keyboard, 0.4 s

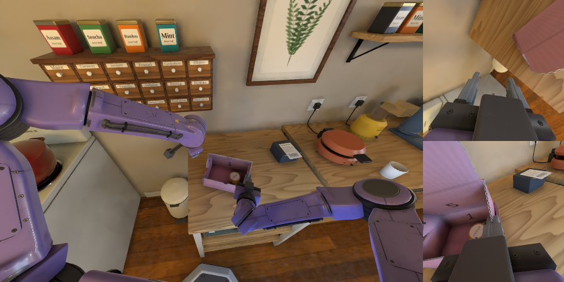R 165 559 347, 26 32 91, 96 3 -29, 2. L -86 437 415, -14 86 49, 44 50 -75, 59. Base. Camera 664, 0 69 73, 100 0 0

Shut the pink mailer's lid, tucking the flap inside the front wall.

R> x1 L> d67 r30 w13 k23 e21 j5 x1
